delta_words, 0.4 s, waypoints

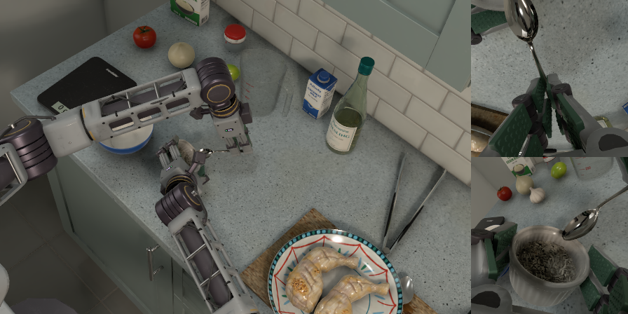R -40 1182 856, -1 50 87, 67 64 -36, 88. L 91 1145 873, 30 95 2, -6 0 100, 7. Camera 1262, 6 80 59, 100 -7 0

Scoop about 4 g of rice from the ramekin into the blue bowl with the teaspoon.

R near 1 tipaway 0 close 9 L away 2 close 7
